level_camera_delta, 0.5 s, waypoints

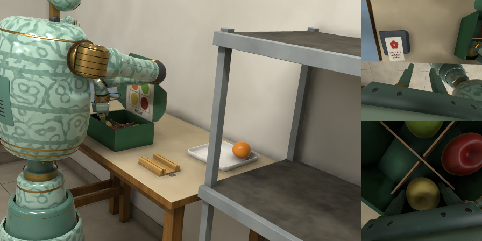R -288 622 1790, 9 99 7, 10 6 -99, 82. L -483 425 1974, 1 100 1, 48 0 -88, 41. Base. Camera 1472, 2 30 95, 100 -8 0

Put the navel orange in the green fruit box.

R516424489500498500500 L500500500 B500500500
